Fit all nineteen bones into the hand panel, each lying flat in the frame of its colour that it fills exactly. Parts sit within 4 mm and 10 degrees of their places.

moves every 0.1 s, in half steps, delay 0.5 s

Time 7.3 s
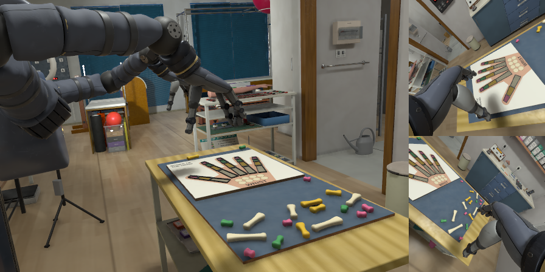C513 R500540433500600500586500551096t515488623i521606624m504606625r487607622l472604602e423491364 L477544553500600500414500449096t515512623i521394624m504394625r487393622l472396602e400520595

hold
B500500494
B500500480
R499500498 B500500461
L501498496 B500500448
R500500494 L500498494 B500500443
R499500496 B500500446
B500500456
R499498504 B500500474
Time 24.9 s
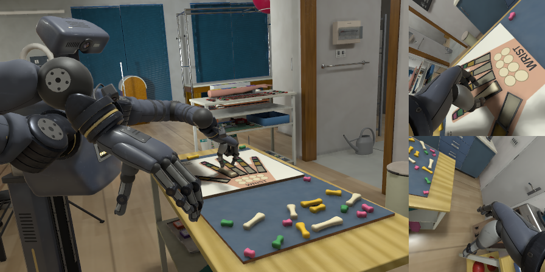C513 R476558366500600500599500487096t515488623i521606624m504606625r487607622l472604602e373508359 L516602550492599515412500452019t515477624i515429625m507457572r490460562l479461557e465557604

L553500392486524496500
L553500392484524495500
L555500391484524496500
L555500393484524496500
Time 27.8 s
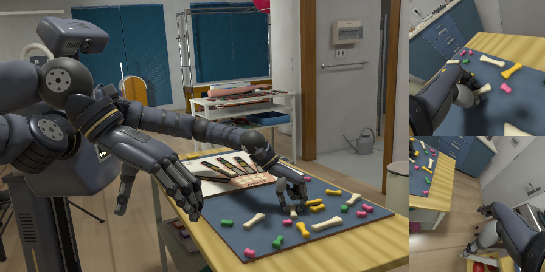C513 R477558366500600500599500487096t515488623i521606624m504606625r487607622l472604602e373509359 L554614468497598480401500513007t515468624i516435625m507457574r490460566l479461559e493570553

L491458511500510500500t500491497i501509497m500500497r500500497l500500498
L482452524500520500500t501490496i502511497l501500497
L467458550500538500500m500500497r500500497e487476573
L451470572500556500500t501490497m500500497r500500497l501499497e472480599
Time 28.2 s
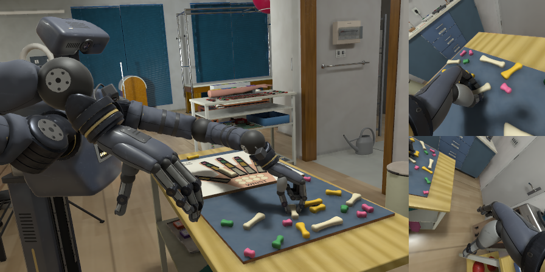C513 R477558366500600500599500487096t515488623i521606624m504606625r487607622l472604602e373509359 L554613468497598480401500513004t515466625i515437626m507457574r490460566l479461559e493569553

L440482590501570502500m500500497e458488607
L430490599501580502500m500500497r500500497l500500498e447492606
L427496602498586501500m500500497r500499497l500500498e447492592
L427498602499586502500
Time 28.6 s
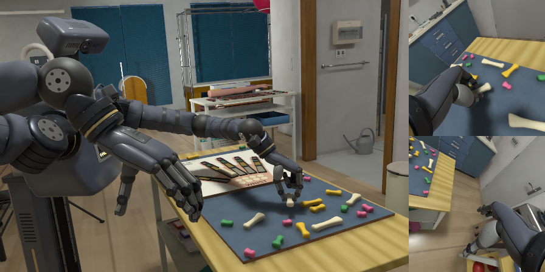C513 R477558366500600500599500487096t515488623i521606624m504606625r487607622l472604602e373509359 L550603474494598481404500529002t515465624i516438625m507457571r490460563l479461557e493565563

L427500602499586502500m500500497r500499498l500499498
L426500600499586502500
L424502601501586502500
L424504601501584502500m500499498r499499499l500499499
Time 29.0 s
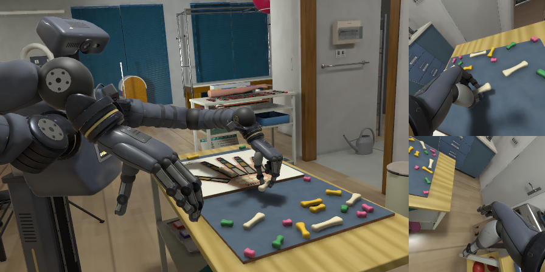C513 R477558366500600500599500487096t515488623i521606624m504606625r487607622l472604602e373509359 L535601495485598488436500577002t515465624i516438625m507457567r490460559l479461554e482563585

L432508592501576502500
L442510578501566502500
L458514555501548504500r500499499l500499499
L475516535501530504500
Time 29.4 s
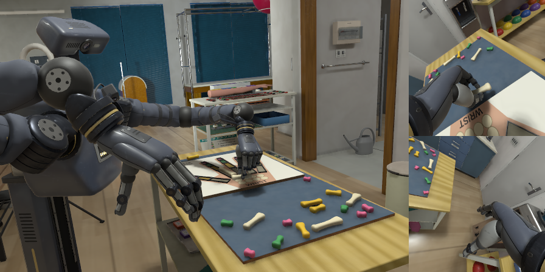C513 R477558366500600500599500487096t515488623i521606624m504606625r487607622l472604602e373509359 L519601518481598499495500600002t515464624i516438625m507456564r490459557l479460552e473562596

L488514516501514502500
L495510506
L498506501
hold
